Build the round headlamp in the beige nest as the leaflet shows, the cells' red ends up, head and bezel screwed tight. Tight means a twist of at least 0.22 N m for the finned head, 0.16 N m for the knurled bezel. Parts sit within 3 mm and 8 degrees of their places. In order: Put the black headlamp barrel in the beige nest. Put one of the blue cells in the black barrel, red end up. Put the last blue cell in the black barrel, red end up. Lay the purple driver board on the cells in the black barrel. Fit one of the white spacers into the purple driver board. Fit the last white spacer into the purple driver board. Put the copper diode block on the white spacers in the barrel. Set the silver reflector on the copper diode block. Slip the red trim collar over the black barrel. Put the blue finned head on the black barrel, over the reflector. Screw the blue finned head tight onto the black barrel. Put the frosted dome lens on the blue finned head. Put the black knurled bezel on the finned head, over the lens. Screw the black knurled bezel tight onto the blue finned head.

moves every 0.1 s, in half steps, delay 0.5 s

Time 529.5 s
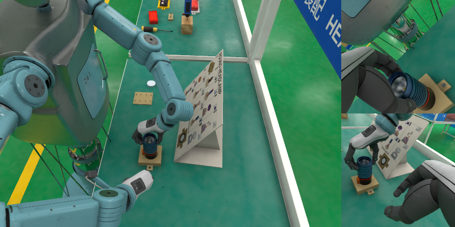C548 R478680339475588540585500553012t516528624i515566625m506543574e415602283 L485698390500600500599500486047t516486624i524424625m507424625e481635445

Lt499490499i499505499m500504499
Lt501500500i500501500m500501500
Lt501501500i500499500m500499500
L500504498500498500500t500502500i500499500m500499500
L500502498500486500500t500502500i500498500m500498500
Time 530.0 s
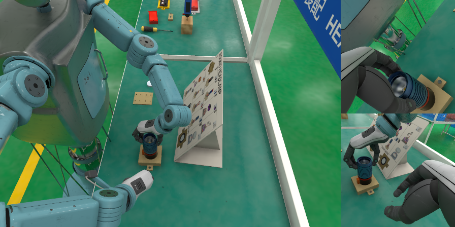C548 R478680339475588540585500553012t516528624i515566625m506543574e415602283 L485698390500600501596501471047t516486624i524424625m507424625e479634440

L500500500500466500500t500503500i500497500m500497500
L500500502500440500500t499504500i500494500m500495500
L500500502498416500500t499501500
L502500502498402500500i500497500e528530608
L500500502500398502500
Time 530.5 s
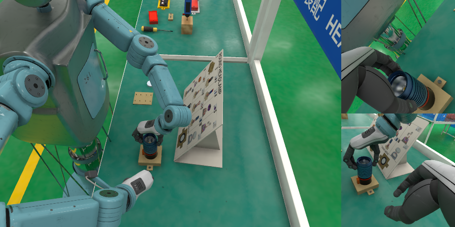C548 R478680339475588541585500553012t516528624i515566625m506543574e415602283 L485698390500600501596501472051t517488624i524422625m507422625e479634440

L500500500500398502500e510524608
L498500500498396500500
L498498502498398500500
L498498502498400500500
L498500500498402502500
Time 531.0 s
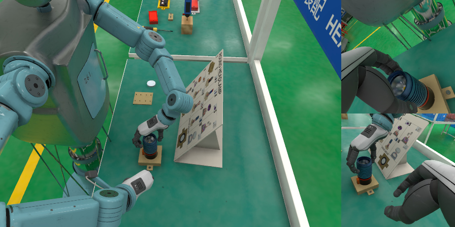C548 R478680339475588541585500553012t516528624i515566625m506543574e415602283 L486698390500600500593500538059t516490624i524416625m507417625e485640458

L498500498498402502500
L498500500500402502500
L500500500500398500500
L502500498500396498500e453558472
L502500498500396498500
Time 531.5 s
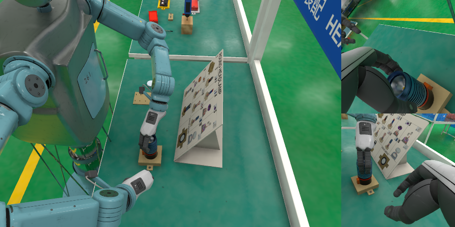C548 R478680339475588541585500553012t516528624i515566625m506543574e415602283 L485698391501600500526500597059t516490624i524416625m507417625e485646482

L502498498500396500500
L502500500500394500500
L500502500502402500500e458524415
L498500500504420500500e486500429
L500500500504446498500e503488449
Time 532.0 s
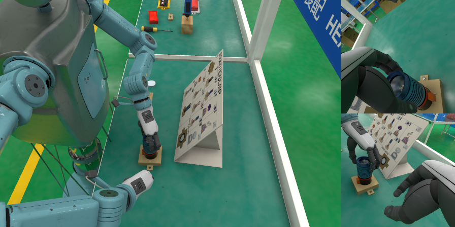C548 R478680339475588540585500553012t516528624i515566625m506543574e415602283 L485698390500600499440501580059t516490624i524416625m507417625e475658485

L500500500502474498500
L500500500500492500500
hold
hold
Lt499497500i500502500m500502500e508492501
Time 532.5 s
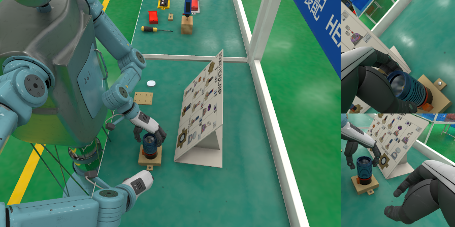C548 R478680339475588540585500553012t516528624i515566625m506543574e415602283 L485698390500600499401500511059t516490624i524416625m507417625e464666466

Lt499494500i500505500m500505500
L502500500500502500500e516488503
L504502500500506500500t500495500i500505500m500502500e518488504
L504500500500524500500t500496500i500505500m500499500e524486520
L502500500500546500500t500501500i500505500
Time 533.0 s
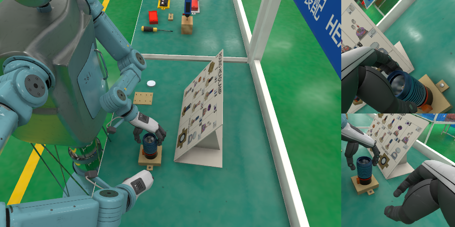C548 R478680339475588540585500553012t516528624i515566625m506543574e415602283 L485698390501600499400501504058t516490624i524416625m507417625e465666463

L502502500500574500500t500496500i499501500m500503500
L502502500500598500500t500490499i499503499m499506499
L500500500500608500500t500485498i499504499m499508498
L500500500500610500500
L500500500500612502500t499486498i500506500m500507499
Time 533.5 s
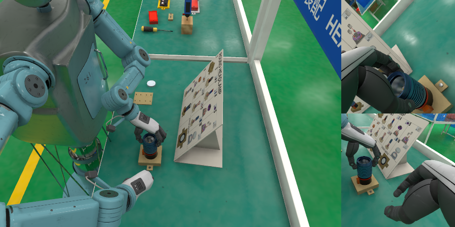C548 R478680339475588541585500553012t516528624i515566625m506543574e415602283 L485698390501600499401501516050t515486624i524422626m507419625e469662465

L500500500500610502500
L502500500498602502500
L502500498498594500500
L502500498498588500500
L502500498500588500500
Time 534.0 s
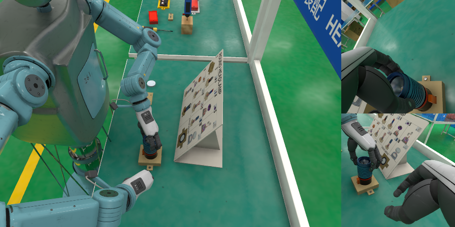C548 R478680339475588541585500553012t516528624i515566625m506543574e415602283 L485699390500600500450500587047t516484624i523423625m506422625e479653483

L500500496500590500500
L500500496498598502500
L498502498500606502500
L498502498500612502500
L496500498500608500500
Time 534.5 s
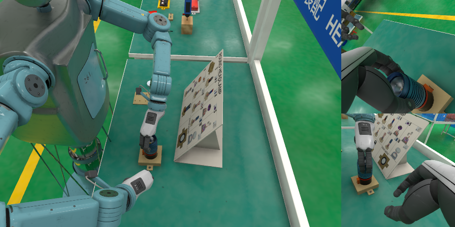C548 R478680339475588540585500553012t516528624i515566625m506543574e415602283 L485698390500600500534500594047t515484624i524424626m506422625e490636483

L496500498500590500500
L496500498500566500500
L498502498500536502500
L498502498500514502500t498486498
hold
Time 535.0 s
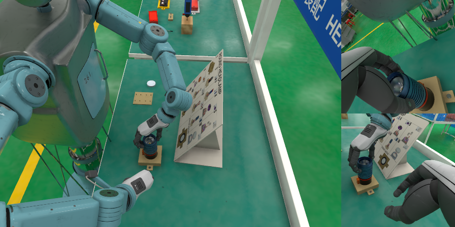C548 R478680339475588540585500553012t516528624i515566625m506543574e415602283 L485698390499600500595501530047t516484624i524423626m506422625e488636461

hold
L498502498500500500500t499490499i500504499m500505499
Lt500497500i500501500m500502500
L500502498t500501500i500499500m500499500
L500502498500496500500t500501500i500498500
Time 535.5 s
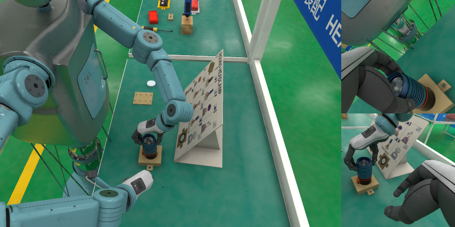C548 R478680339475588540585500553012t516528624i515566625m506543574e415602283 L485698390499600500600501491047t515484624i524423626m506422626e483633446

L500502498500476500500t500502500i500498500m500498500e510500523
L500502500500452500500t500502500i500497500m500497500
L500500502500426500500t500504500i500494500m500495500
L500500502500404500500t500504500m500497500e528518608
L500500502500392500500i500497500
L500498502498390502500t500501500
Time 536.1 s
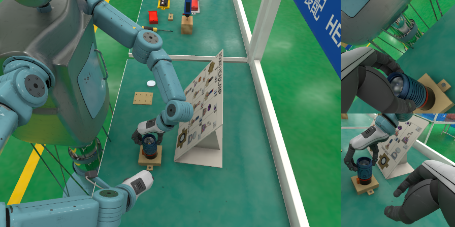C548 R478680339475588541585500553012t516528624i515566625m506543574e415602283 L485698390500600500600500494050t515486624i524422626m506420626e483633446

L500498500498398500500t500499500e508496590
L498500500498408500500
L498500500498412500500e497504553
L498500500498414502500
L498500500498414502500
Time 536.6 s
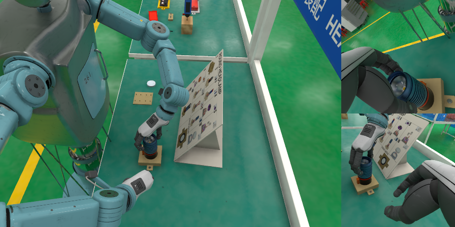C548 R478680339475588541585500553012t516528624i515566625m506543574e415602283 L485699390500600501575499566060t515491625i524416626m506416626e489636468

L500500500500406500500
L502500498500396500500
L502498498498390498500
L502498498500388498500
L502498500500388498500
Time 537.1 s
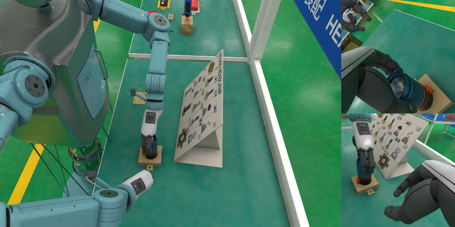C548 R478680339475588541585500553012t516528624i515566625m506543574e415602283 L485699390500600500503500600059t515490625i524416626m506416626e489637485

L502500500502392498500e448546412
L500500500502408500500
L498500500502432500500
L498502500502462500500
L500502500502486500500
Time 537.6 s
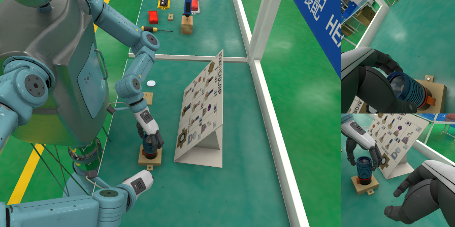C548 R478680339475588540585500553012t516528624i515566625m506543574e415602283 L485698390500600499421501561059t515490625i524416626m506416626e478655480

hold
hold
Lt500498500i500502500m500503500
Lt500495500i500504500m500505500
L500500500500502500500i500505500m500505500
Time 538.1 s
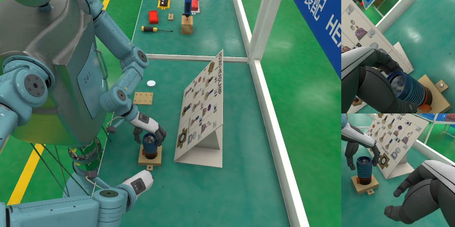C548 R478680339475588540585500553012t516528624i515566625m506543574e415602283 L485698390501600499400501504059t515490625i524416626m506416626e467663464

L500500500500506500500t500496500i500505500m500501500
L500500500500524500500t500496500i500505500
L500500500500546500500t500496500i500505500e530484541
L502500502500576500500t500499500i499502500m500502500
L502502502500598500500t500494499i499504499m500505499
L500502500500608500500t500489498i499506499m500507498e552448582
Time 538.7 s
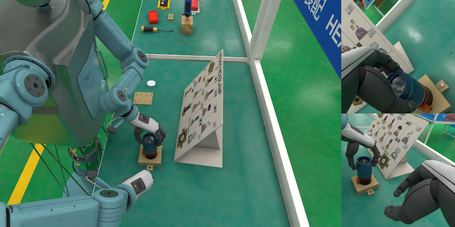C548 R478680339475588541585500553012t516528624i515566625m506543574e415602283 L485698390501600500400501505051t515486625i524420626m506420626e467663463

L500500500500610500500t500487498i500507499m500507498
L500500500500610502500t500486498i500508499
L500500500500608502500m500507499
L500500500498598502500
L502500500498588502500
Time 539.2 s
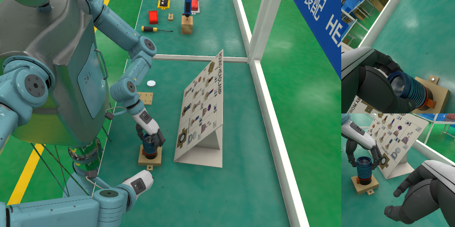C548 R478680339475588541585500553012t516528624i515566625m506543574e415602283 L485699390501600500421501561048t516485624i524422626m506421626e475658476

L502500498500582502500
L502500498500582500500
L500500498500584500500
L500500498498592502500
L498502498500604502500
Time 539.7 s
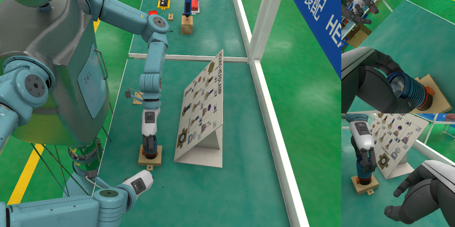C548 R478680339475588540585500553012t516528624i515566625m506543574e415602283 L485699390500600500502500600047t515484624i524423625m507422625e488640486

L498502498500610500500
L496500498500610500500
L496500498500596502500
L496500498502574502500
L496500500502546500500
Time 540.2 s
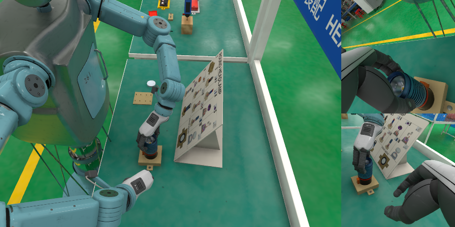C548 R478680339475588540585500553012t516528624i515566625m506543574e415602283 L486699390500600500572501569047t516485624i524423625m507422625e490635474

hold
hold
hold
hold
Lt499491499i499504499m500504499
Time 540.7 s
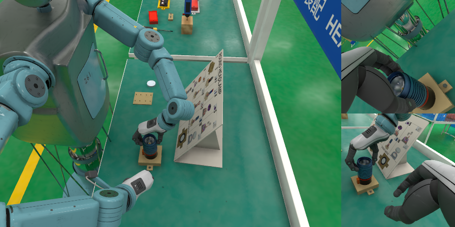C548 R478680339475588540585500553012t516528624i515566625m506543574e415602283 L485698390499600499600501495047t516485624i524423625m507422626e484633448

Lt500498500i500501500m500501500
L500502500t500501500i500499500m500499500
L500502500500494500500t500501500i500498500m500498500
L500500500500476500500t500501500i500498500m500498500
L500500500500454500500t500502500i500497500m500497500
L502500500500426500500t499504500i500495500m500496500
L502500502500402500500t499504500
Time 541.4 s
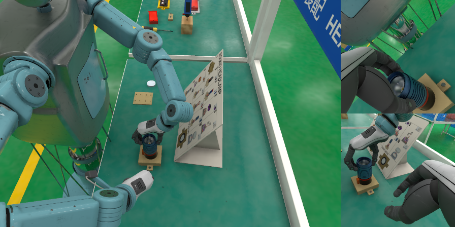C548 R478680339475588540585500553012t516528624i515566625m506543574e415602283 L485699390499600500600501491048t516486624i524423625m507422626e483633446

L500500502500392500500
L498500502498392502500t499500500e510510610
L500500502498396500500
L500500502498400500500e495512577
L498500500498406502500e479540558
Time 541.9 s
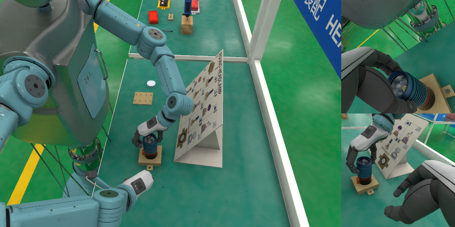C548 R478680339475588541585500553012t516528624i515566625m506543574e415602283 L485699390500600500595500532057t516490624i524418625m507418626e486636456

L498500500498408502500
L500500500500404500500e464556521
L500498498500398500500
L502498498500392500500
L502500500500388498500
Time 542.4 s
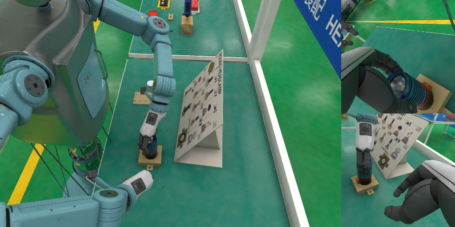C548 R478680339475588541585500553012t516528624i515566625m506543574e415602283 L485699390500600500530500595059t515490624i524416625m507416626e488639481

L502500500500388498500
L500500498500388498500
L500500500502398500500e456530412
L498500500502418500500e483502425
L500500500504444500500e501488448
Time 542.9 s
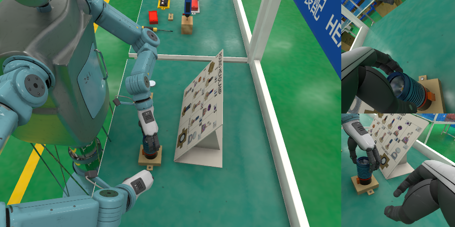C548 R478680339475588540585500553012t516528624i515566625m506543574e415602283 L485699390499600499444500583059t515490624i524416625m507416626e478655485

L500502500502472498500
hold
hold
L500500500
Lt500498500i499502500m500502500
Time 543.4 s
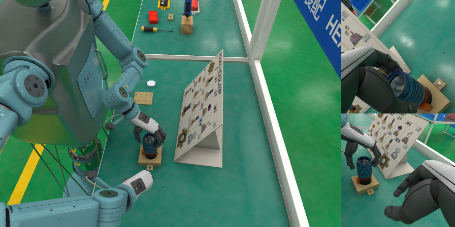C548 R478680339475588540585500553012t516528624i515566625m506543574e415602283 L485698390500600499401500511059t515490624i524416625m507416626e466665467

Lt500495500i499505500m500505500
Lt500495500m500505500
Lt500495500i500505500m500502500
L500500500500504502500t500496500i500505500m500499500
L500500500500520502500t500496500i501500500
L500500500500542500500t500497500i500501500m500504499e526486538
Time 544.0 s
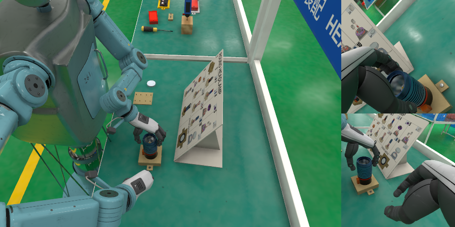C548 R478680339475588541585500553012t516528624i515566625m506543574e415602283 L485699390501600499400501504057t515490624i524417625m507417626e466664463

L500502500500570500500t500492499i500504500m499506499
L500502502500594500500t500488498i499508499m499509498
L500500502500606500500m500507499e554450583
L500500502500610500500t500487498i499508499m500508499
L500502500500610502500
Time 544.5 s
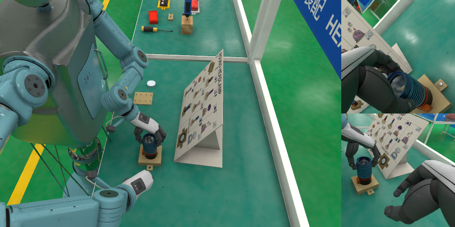C548 R478680339475588541585500553012t516528624i515566625m506543574e415602283 L485698390500600499401501514050t515485625i524421625m507419626e467664465

L500502500500610502500
L500500500500602502500
L502500500498590502500
L504502500498584502500
L502502500500584500500
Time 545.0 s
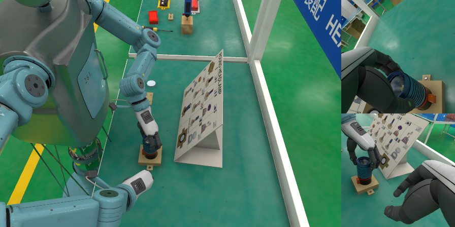C548 R478680339475588541585500553012t516528624i515566625m506543574e415602283 L485699390501600500447500585047t516484624i524422625m506421625e479653483

L502500498500584500500
L500502498500592500500
L498502498500602502500
L498502498502610502500
L498502498502612500500
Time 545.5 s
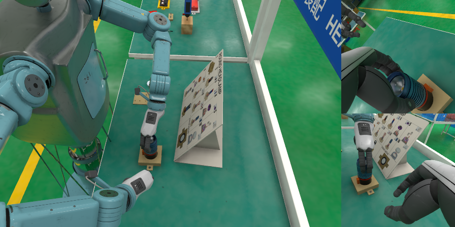C548 R478680339475588540585500553012t516528624i515566625m506543574e415602283 L485699391500600500530500596047t516484624i524423625m506422625e489636484

L498502498500598500500
L496502498500576500500t498486498
L496502500502548500500
L496502500502522500500
hold
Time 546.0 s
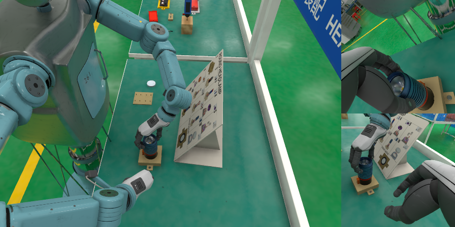C548 R478680339475588540585500553012t516528624i515566625m506543574e415602283 L486699390499600500593501538047t516484624i524423625m506422626e488636464

hold
L498502500502500500500t499491499i500505500m500504499
Lt500497500i500501500m500501500
Lt500501500i500499500m500499500
L498502500502494500500t500501500i500499500m500499500
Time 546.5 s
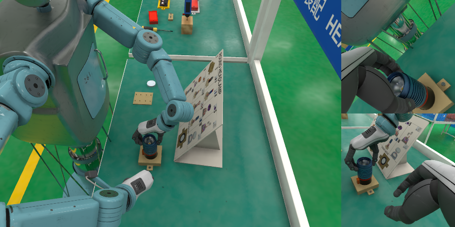C548 R478680339475588540585500553012t516528624i515566625m506543574e415602283 L485699390499600499600501491047t516484624i524423625m506422626e483633446

L498502500502476500500t500502500i500498500m500498500
L498502500500454500500t500502500i500497500m500497500
L500500500500426500500t500504500i500495500m500496500
L500500502500404500500t499503500
L500500502498392500500
L500500502498390500500t499500500
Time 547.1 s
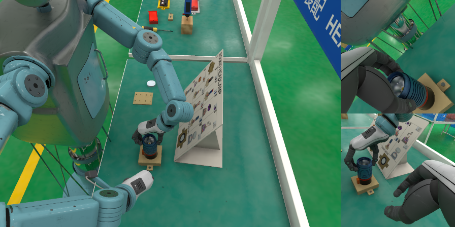C548 R478680339475588540585500553012t516528624i515566625m506543574e415602283 L485699390499600500600501493050t516486625i524422625m506421626e483633446

L500500502498394502500e505504594
L498500502498398502500e493516577
L498498500498400502500e469550559
L496500500500400500500e457568540
L500500500500398500500
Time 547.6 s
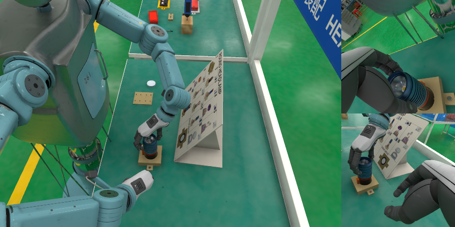C548 R478680339475588541585500553012t516528624i515566625m506543574e415602283 L485699390500600500581500558059t515490625i524417626m506417626e488639468

L502500498500392500500
L502500498500388498500e449562470
L502498498500388498500
L502500500500390498500
L500502500502390500500e446544413
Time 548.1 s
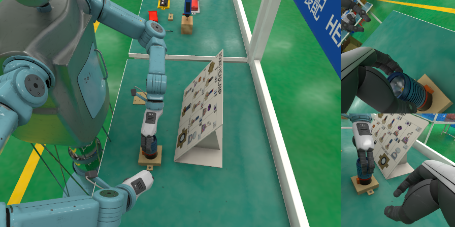C548 R478680339475588541585500553012t516528624i515566625m506543574e415602283 L485699391500600500503500600059t515490625i524416626m506417626e483648486

L498502500502402500500e464520415
L498500500502424500500e490498431
L500500500502452498500e502490456
hold
L500500500502496500500
